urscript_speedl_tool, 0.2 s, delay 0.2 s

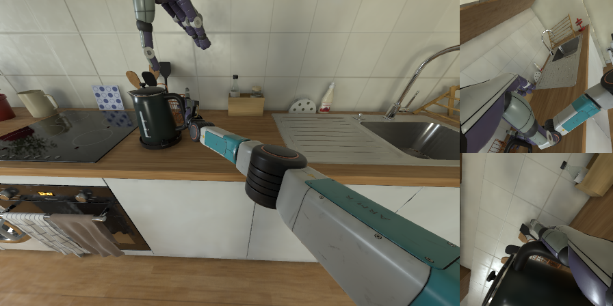R -235 195 631, -92 -24 30, 30 5 95, 0, tips 65 96 80, 23 89 109, 5 93 116, -14 87 111, -33 77 96. L -92 13 351, 20 97 17, -74 26 -62, 93, tips 15 10 122, 21 -103 119, 4 -105 123, -13 -106 119, -28 -102 98. Camera 1283, 0 58 81, 100 0 0

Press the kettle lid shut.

speedl(in_tool([0.033, 0.020, -0.109, 0.00, 0.00, 0.00]), a=5) # right
rq_move(255) # right
set_thumb([0.000, 0.000, 0.000]) # right
set_index([0.000, 0.000, 0.000]) # right
set_middle([0.000, 0.000, 0.000]) # right
set_ring([0.000, 0.000, 0.000]) # right
set_little([0.000, 0.000, 0.000]) # right
speedl(in_tool([0.000, 0.000, 0.000, 0.00, 0.00, 0.00]), a=5) # left
rq_move(0) # left
set_thumb([0.000, 0.000, 0.000]) # left
set_index([0.000, 0.000, 0.000]) # left
set_middle([0.000, 0.000, 0.000]) # left
set_ring([0.000, 0.000, 0.000]) # left
set_little([0.000, 0.000, 0.000]) # left
